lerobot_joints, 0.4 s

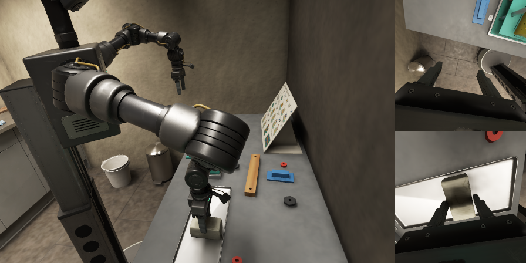R joints 72 50 -125 119 -50 -32 5, 322 -334 858, 0 0 -100, -57 -82 0, 60. L joints 114 52 -124 99 -73 12 -78, 508 430 1117, 0 0 -100, -54 -84 0, 82. Torso joints 886. Base. Camera 173 -882 1486, 26 86 -44, 93 -35 -13
{"right_j1.pos": 72.5, "right_j2.pos": 50.1, "right_j3.pos": -124.7, "right_j4.pos": 118.9, "right_j5.pos": -49.9, "right_j6.pos": -31.8, "right_j7.pos": 5.2, "right_grip.pos": 54, "left_j1.pos": 114.3, "left_j2.pos": 52.1, "left_j3.pos": -124.2, "left_j4.pos": 99.5, "left_j5.pos": -73.3, "left_j6.pos": 12.0, "left_j7.pos": -78.1, "left_grip.pos": 75, "t1.pos": 886.4, "forward.pos": 0.0, "left.pos": 0.0, "turn_left.pos": 0.0}

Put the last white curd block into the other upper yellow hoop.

{"right_j1.pos": 72.6, "right_j2.pos": 50.2, "right_j3.pos": -124.6, "right_j4.pos": 119.0, "right_j5.pos": -50.1, "right_j6.pos": -31.7, "right_j7.pos": 5.3, "right_grip.pos": 49, "left_j1.pos": 114.4, "left_j2.pos": 52.2, "left_j3.pos": -124.2, "left_j4.pos": 99.5, "left_j5.pos": -73.3, "left_j6.pos": 12.0, "left_j7.pos": -78.1, "left_grip.pos": 75, "t1.pos": 886.4, "forward.pos": 0.0, "left.pos": 0.0, "turn_left.pos": 0.0}
